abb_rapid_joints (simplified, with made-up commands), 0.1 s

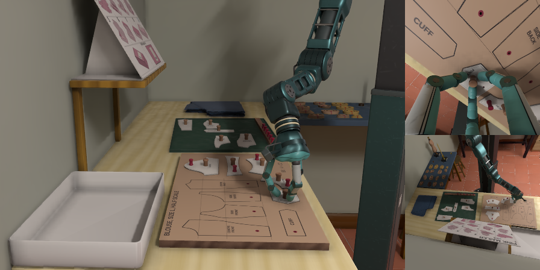R joints -89 31 53 33 -61 121, 39 511 36, 1 0 -100, 74 -67 1, 24, tips 0 -20 152, 18 10 152, -18 10 152. Torso joints 766. Base. Camera -304 1450 455, 52 -81 -27, -84 -54 0
MoveAbsJ [-88.8,31.3,53.2,33.4,-60.5,120.7], v10, fine, tool0;
g_MoveTo 24.4;
Set_thumb [0.0,-20.4,152.0];
Set_index [18.1,10.4,152.1];
Set_middle [-17.5,10.1,152.2];
Set_torso [766.5];
Set_base [0.0,0.0,0.0];

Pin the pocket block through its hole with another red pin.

MoveAbsJ [-88.8,31.1,54.6,33.0,-61.5,121.4], v60, fine, tool0;
g_MoveTo 25.3;
Set_thumb [0.0,-20.1,152.0];
Set_index [18.5,10.8,152.1];
Set_middle [-17.8,10.4,152.2];
